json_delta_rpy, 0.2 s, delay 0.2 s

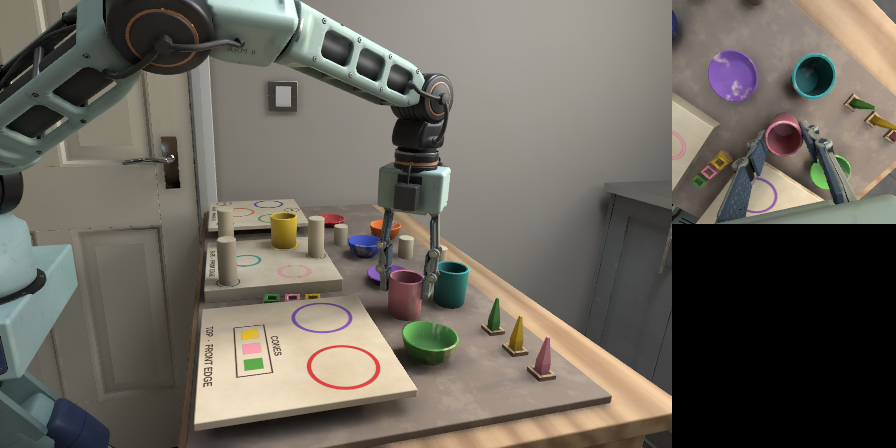R 624 -55 73, 0 0 -100, 77 -64 0, 53. Base. Camera 331 -643 366, 27 92 -30, 96 -28 2

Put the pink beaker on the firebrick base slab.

{"arm": {"position": {"x": -15.5, "y": 16.6, "z": 23.1}, "grip": 0.38}}
